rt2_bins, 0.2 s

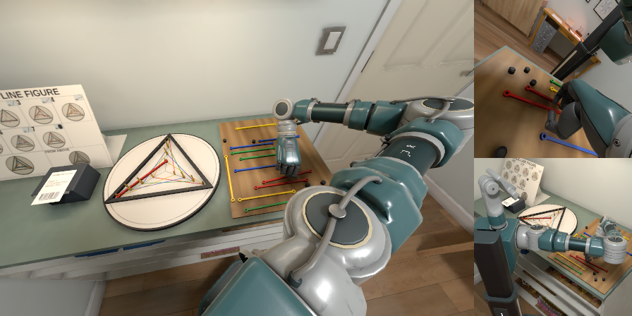R 203 -419 32, -8 6 -99, -74 66 10, 6, tips 17 32 107, 18 62 108, 7 43 74, -10 40 66, -21 39 59. Base. Head -45 51. Camera 104 -59 521, 44 -44 -78, -71 -71 0

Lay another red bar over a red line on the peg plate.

0 124 131 120 133 134 143 239 128 128 128 128 128 128 128 128 128 128 128 128 128 128 128 128 128 128 128 128
